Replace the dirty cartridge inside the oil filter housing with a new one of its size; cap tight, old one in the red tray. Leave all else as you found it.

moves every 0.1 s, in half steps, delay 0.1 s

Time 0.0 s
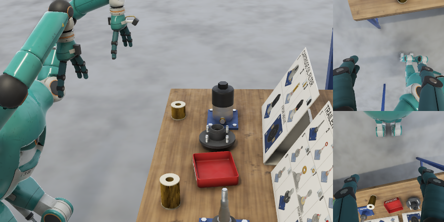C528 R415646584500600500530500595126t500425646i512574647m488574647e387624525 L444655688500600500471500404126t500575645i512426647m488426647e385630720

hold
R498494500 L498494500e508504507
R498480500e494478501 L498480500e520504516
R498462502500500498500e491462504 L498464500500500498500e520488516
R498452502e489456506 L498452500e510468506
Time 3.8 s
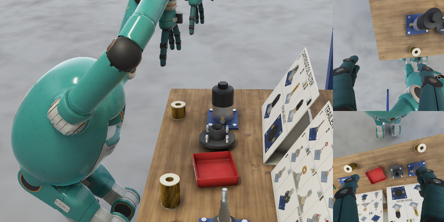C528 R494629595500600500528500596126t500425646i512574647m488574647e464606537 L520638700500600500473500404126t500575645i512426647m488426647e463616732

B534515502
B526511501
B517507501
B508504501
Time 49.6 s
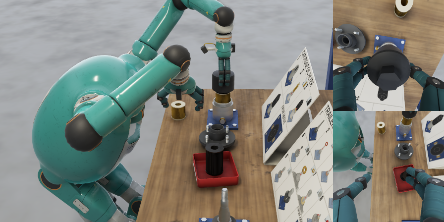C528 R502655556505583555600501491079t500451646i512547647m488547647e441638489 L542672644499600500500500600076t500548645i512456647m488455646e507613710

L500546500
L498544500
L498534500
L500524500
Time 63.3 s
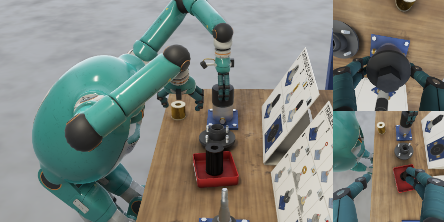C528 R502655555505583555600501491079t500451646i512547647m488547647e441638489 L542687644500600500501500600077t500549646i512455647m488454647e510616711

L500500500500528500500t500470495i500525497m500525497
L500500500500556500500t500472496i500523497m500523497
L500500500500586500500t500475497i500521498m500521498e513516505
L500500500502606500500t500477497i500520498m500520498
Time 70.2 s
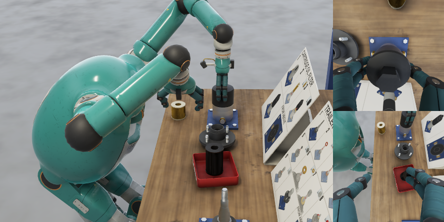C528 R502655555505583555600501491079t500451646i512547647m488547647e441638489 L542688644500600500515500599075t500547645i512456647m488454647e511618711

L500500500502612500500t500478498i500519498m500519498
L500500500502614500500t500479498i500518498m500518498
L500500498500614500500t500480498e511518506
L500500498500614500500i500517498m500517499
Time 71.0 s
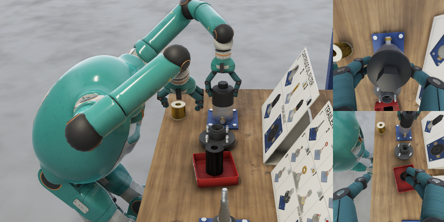C528 R502655556505583555600501491079t500451646i512547647m488547647e441638489 L542688645500600501595501467076t500549645i512456647m488455646e516625714

L497500497500614500500e509514502
L497500497498616500500
L495500497498616500500
L495500497500614500500e508512500
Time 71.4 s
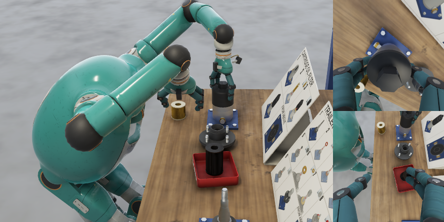C528 R502655556505583555600501491079t500451646i512547647m488547647e441638489 L543688645500600501547500411076t500549645i512456647m488455646e517627715

L495500497500614502500
L493500497500614502500
L493500497500614500500e506512501
L494500499500612500500
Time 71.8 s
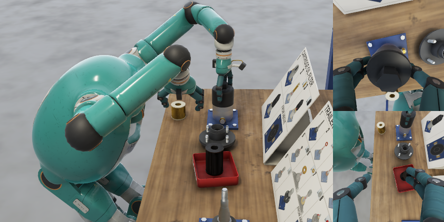C528 R502655555505583555600501491079t500451646i512547647m488547647e441638489 L543688644500600500463500407076t500548645i512456647m488455646e519629715

L494500501500594502500t500481498i500517498m500517499
L494500501500574502500t500480498
L494500501500556500500i500518498e505510503
L494500501500546500500
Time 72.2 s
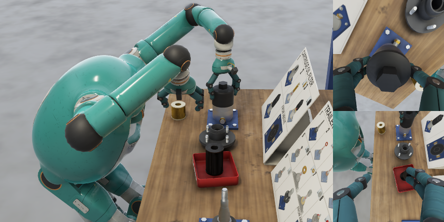C528 R502655555505583555600501491079t500451646i512547647m488547647e441638489 L543688644500600500407500464076t500548645i512455647m488454647e520631715

L495500503500540502500t500480498i500519498m500519498
L497500503500538502500
L497500503500540502500
L497500503500540500500
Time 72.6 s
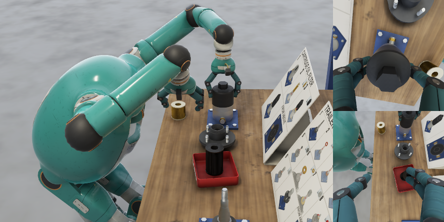C528 R502655555505583555600501491079t500451646i512547647m488547647e441638489 L543688644500600500400500496076t500547645i512455647m488454647e520633716

L497500503500538500500
L497500503502540502500
L497500503502540502500
L497500503500540502500e504510501
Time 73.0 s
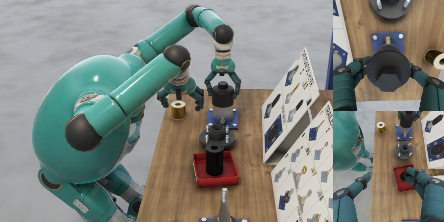C528 R502655555505583555600501491079t500451646i512547647m488547647e441638489 L543688644500600500403500525076t500547645i512455647m488454647e520633716

L497500503500540500500
L497500503500540500500
L500500500500494500500
hold
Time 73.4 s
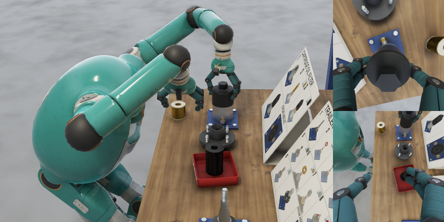C528 R502655555505583555600501491079t500451646i512547647m488547647e441638489 L542688644500600500413500550076t500548645i512455647m488454646e521634716

hold
hold
hold
L500500502500512500500i500517498m500517499
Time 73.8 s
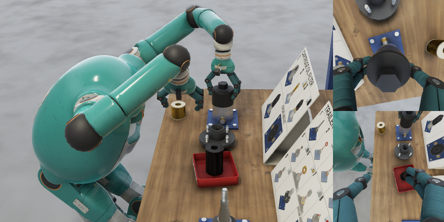C528 R502655555505583555600501491079t500451646i512547647m488547647e441638489 L542688644500600500409500542075t500548645i512456647m488455646e521634716

L500500502500522500500t500485499i500513499m500513499
L500498502500516500500t500495500i500505500m500504500
L500496502t500501500i500499500m500499500
L500488502t500502500i500498500m500498500
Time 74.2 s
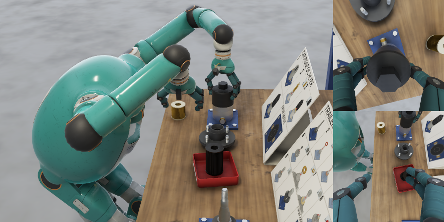C528 R502655555505583555600501491079t500451646i512547647m488547647e441638489 L542688644500600500414501550076t500548645i512455647m488454646e521634716

L500476502t500499500i500499500m500499500
L500456500t500501500i500499500m500499500e499494496
L498440500t500503500i500497500m500496500
L493430508t500511500i500488500m500490500
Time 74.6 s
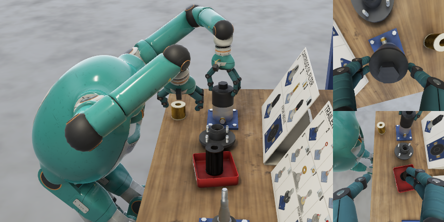C528 R502655556505583555600501491079t500451646i512547647m488547647e441638489 L543683644500600500414501552080t500550645i512453647m488452646e520633716

L487426515t500503500i500495500m500496500
L480428523t500507500i500491500m500492500
L477434527t500501500i500498500m500498500
L480452523t500505500i500495500m500494500
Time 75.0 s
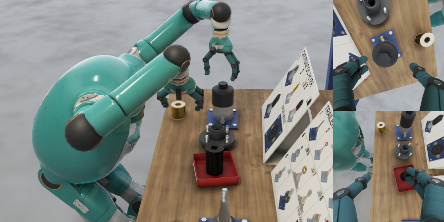C528 R502655555505583555600501491079t500451646i512547647m488547647e441638489 L540669647500600499414501552093t500556646i512446647m488446647e517628717

L487470515t500503500
L495486507
hold
hold
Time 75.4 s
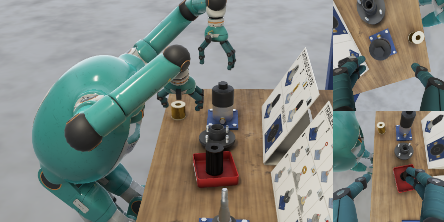C528 R502655555505583555600501491079t500451646i512547647m488547647e441638489 L537660651501600499415501552103t500561646i512441647m488441647e515627718

hold
hold
hold
hold
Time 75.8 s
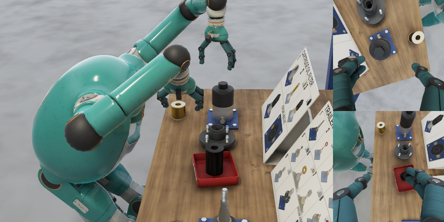C528 R502655555505583555600501491079t500451646i512547647m488547647e441638489 L537660651500600500415500552104t500561646i512441647m488440647e515627718

hold
hold
hold
hold
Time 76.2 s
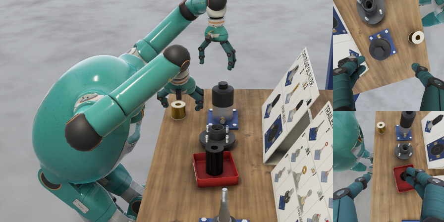C528 R502655555505583555600501491079t500451646i512547647m488547647e441638489 L537660651500600500415500552104t500561646i512441647m488440647e515627718

done
